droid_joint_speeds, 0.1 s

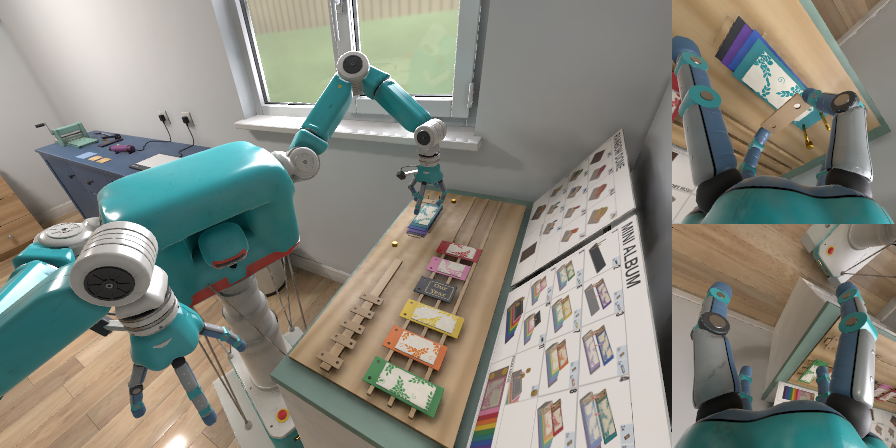R joints 87 45 -46 98 -85 116 162, 456 -163 208, -1 -1 -100, 0 100 -1, 126, tips 0 -73 123, 72 0 123, 0 72 123, -72 0 123. L joints 31 133 -60 114 122 -55 11, 252 595 82, -1 0 -100, -94 -34 0, 55, tips 0 35 123, 93 0 111, 0 -34 123, -89 0 114. Torso joints 323. Base. Camera 814 -109 611, -70 44 -56, 60 79 -13

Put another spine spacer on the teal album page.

[0.00, 0.00, 0.00, 0.00, 0.00, 0.00, 0.00, 0.00, 0.000, 0.000, 0.000, 0.000, 0.000, 0.000, 0.000, 0.000, 0.000, 0.000, 0.000, 0.000, 0.10, -0.06, -0.42, -0.53, 0.24, -0.04, -0.70, 0.68, 0.000, 0.000, 0.000, 0.000, 0.000, 0.000, 0.000, 0.000, 0.000, 0.000, 0.000, 0.000, 0.000, 0.000, 0.000, 0.00]
